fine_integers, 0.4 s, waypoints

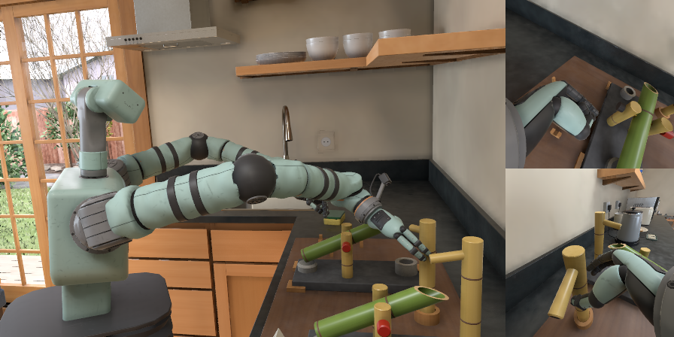R 681 -383 177, 68 -24 -69, -33 -94 0, 52, tips 13 7 104, 18 71 105, 4 72 105. L 643 -5 154, -5 -85 -53, -92 -17 36, 0, tips 18 -37 67, 15 -40 104, 5 -37 63. Base. Camera 103 -1139 538, 28 94 -18, 95 -29 -6
68067,-38316,17744,27305,-4648,11646,5185,1298,694,10426,1784,7121,10510,364,7155,10492,64314,-549,15441,18109,-12349,6274,0,1769,-3712,6732,1476,-3996,10420,537,-3684,6299,0,0,0

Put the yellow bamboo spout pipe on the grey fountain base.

69402,-38866,15169,27366,-4668,11567,4567,1298,914,10426,1783,6998,10509,364,7005,10492,64329,-557,15441,18110,-12349,6269,0,1766,-3723,6720,1475,-3933,10492,540,-3683,6288,4,9,-1
